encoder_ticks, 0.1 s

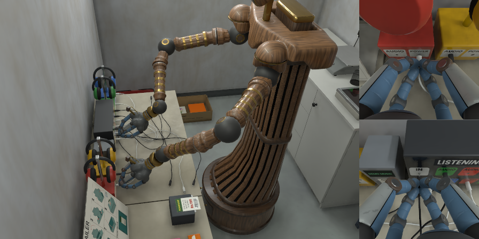R joints 9 83 -116 89 24 -70 -117, 840 90 119, 81 0 -59, -42 -71 -57, 5, tips 0 -12 179, 13 0 179, 0 13 179, -13 0 179. L joints 54 90 -132 94 6 -32 -116, 845 413 55, 77 0 -64, 46 -70 54, 5, tips 0 12 179, 13 0 180, 0 -13 179, -13 0 179. Torso joints 416. Base. Camera 723 1539 1381, -12 -76 -63, -99 15 1
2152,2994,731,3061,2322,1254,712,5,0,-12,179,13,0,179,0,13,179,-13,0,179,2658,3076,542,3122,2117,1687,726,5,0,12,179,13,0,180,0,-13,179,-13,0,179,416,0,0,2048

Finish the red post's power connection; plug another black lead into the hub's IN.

2152,2995,732,3058,2321,1255,711,0,0,-12,179,12,0,179,-11,-10,165,12,13,163,2650,3073,544,3106,2118,1693,726,0,0,11,179,12,0,179,-10,7,166,8,-12,166,416,0,0,2048
